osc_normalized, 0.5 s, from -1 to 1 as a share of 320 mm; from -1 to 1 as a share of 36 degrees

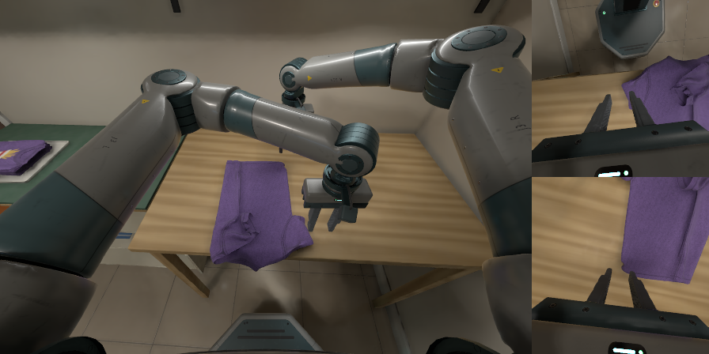R 696 -86 102, 0 1 -100, 0 100 1, 40. L 384 -149 102, 0 1 -100, 0 100 1, 42. Base. Head 0 48. Camera 135 -8 573, 67 1 -75, 0 -100 -1

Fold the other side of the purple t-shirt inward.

[0.000, 0.005, 0.001, -0.007, -0.001, 0.000, 0.37, 0.000, 0.005, 0.003, -0.007, -0.001, 0.000, 0.35, 0.000, -0.001, 0.000, 0.000, 0.000]
